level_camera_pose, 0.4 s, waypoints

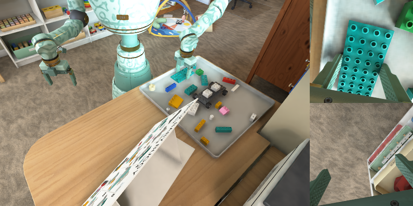R -451 620 694, 0 100 0, 100 0 -2, 110. L 160 643 801, 0 100 0, 66 1 -75, 63. Base. Camera 1440, 1 74 67, 100 -1 0
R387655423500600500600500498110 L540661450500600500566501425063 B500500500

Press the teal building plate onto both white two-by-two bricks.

L540659450500600499566500425051
